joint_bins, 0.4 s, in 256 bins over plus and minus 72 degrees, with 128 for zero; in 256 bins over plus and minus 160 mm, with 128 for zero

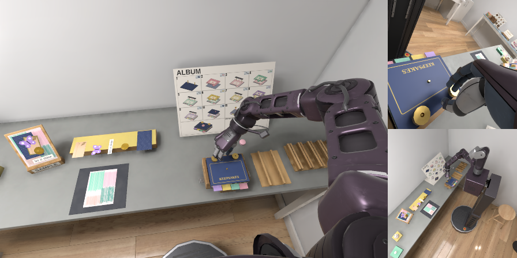R joints 77 45 -124 73 -37 53 66, 420 -211 950, -4 1 -100, -34 94 2, 19, tips 13 25 103, 19 57 105, 5 57 104, -8 34 55, -18 33 49. Torso joints 864. Base. Camera 122 -21 1576, 57 -14 -81, -24 -97 0

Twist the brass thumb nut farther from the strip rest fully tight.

128 115 129 119 120 145 110 97 127 122 129 128 130 128 128 130 129 128 128 129 128 128 129 128 128 128 128
